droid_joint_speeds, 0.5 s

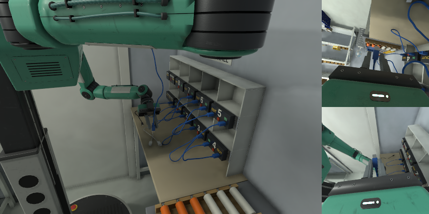R joints 90 48 -88 129 115 -29 -27, 423 14 544, -5 91 -42, 100 6 0, 15. L joints 8 20 -39 105 67 -64 122, 415 -40 163, -4 -83 -55, 100 -3 -3, 26. Torso joints 862. Base. Camera 190 -742 605, 32 85 -42, 94 -35 1

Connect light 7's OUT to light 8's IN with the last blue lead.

[-0.01, 0.00, -0.02, 0.00, -0.03, 0.02, 0.02, 1.00, 0.04, 0.01, -0.01, -0.01, 0.01, -0.05, 0.01, 1.00, 0.000, 0.000, 0.000, 0.000]
